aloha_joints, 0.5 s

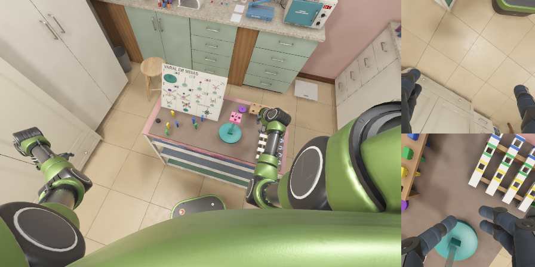R joints 35 0 93 24 -58 136, 474 -452 164, 3 -8 -100, -100 -3 -3, 31, tips 0 -24 145, 12 23 146, -12 23 146. L joints 41 32 53 -27 -115 -46, 442 594 188, 0 0 -100, -100 0 0, 126, tips 0 75 145, 12 -74 147, -12 -74 147. Torso joints 836. Base. Camera 94 -12 1021, 43 -10 -90, -22 -98 0
[0.713, 0.563, 0.918, -0.480, -2.000, -0.798, 1.00, 0.000, 0.075, 0.145, 0.012, -0.074, 0.147, -0.012, -0.074, 0.147, 0.606, -0.003, 1.629, 0.423, -1.010, 2.367, 0.24, 0.000, -0.024, 0.145, 0.012, 0.023, 0.146, -0.012, 0.023, 0.146, 0.836, 0.000, 0.000, 0.000]

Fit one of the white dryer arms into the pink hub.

[0.713, 0.563, 0.918, -0.480, -2.000, -0.798, 1.00, 0.000, 0.075, 0.145, 0.012, -0.074, 0.147, -0.012, -0.074, 0.147, 0.746, -0.024, 1.497, 0.303, -0.819, 2.646, 0.24, 0.000, -0.025, 0.145, 0.012, 0.023, 0.146, -0.012, 0.023, 0.146, 0.836, 0.000, 0.000, 0.000]
